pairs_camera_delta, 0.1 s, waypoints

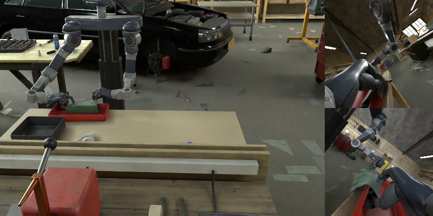R -613 -18 2098, 64 65 42, 75 -64 -16, 45, tips 15 17 124, 24 77 126, 6 77 125, -10 40 66, -21 39 59. L -457 -66 2154, -75 55 36, 64 72 25, 0, tips 14 -41 126, 24 -49 125, 6 -48 126, -10 -43 56, -22 -42 51. Base. Camera 1744, -1 -90 -43

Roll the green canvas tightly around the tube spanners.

R: position x=+8 y=-2 z=+0 rotation rx=+0.2 ry=+0.9 rz=+0.2 grip=+1 thumb thumb_x=+0 thumb_y=+0 thumb_z=+0 index index_x=+0 index_y=+0 index_z=+0 ring ring_x=+0 ring_y=+0 ring_z=+0 little little_x=-1 little_y=+0 little_z=-1 | L: position x=+0 y=+0 z=+0 rotation rx=+0.0 ry=+0.2 rz=-0.5 thumb thumb_x=+4 thumb_y=-32 thumb_z=-13 index index_x=-5 index_y=+15 index_z=-6 middle middle_x=-2 middle_y=+13 middle_z=-8 ring ring_x=+0 ring_y=+0 ring_z=+0 little little_x=+0 little_y=+0 little_z=+0 | base forward=+0 left=+0 turn_left=+0.0
